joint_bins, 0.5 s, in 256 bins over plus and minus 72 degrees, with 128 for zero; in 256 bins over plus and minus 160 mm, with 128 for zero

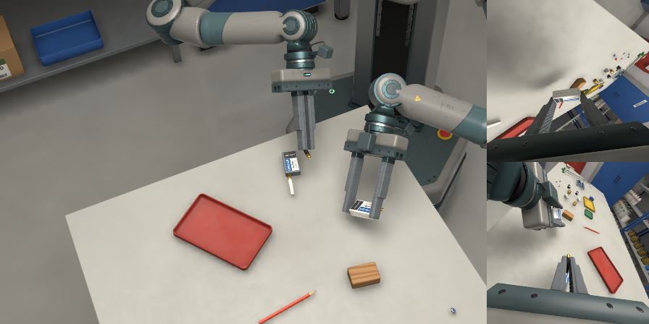R joints 69 22 -76 128 -150 84 34, 597 61 89, 66 42 -62, 72 -57 39, 8. L joints 53 41 -62 127 8 -97 43, 682 236 64, 84 18 -51, 8 89 45, 59. Torso joints 632. Camera 1547 571 1524, -48 -34 -81, -50 86 -7

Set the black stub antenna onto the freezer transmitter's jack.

141 134 123 125 140 114 94 1 136 127 113 130 121 130 105 98 128
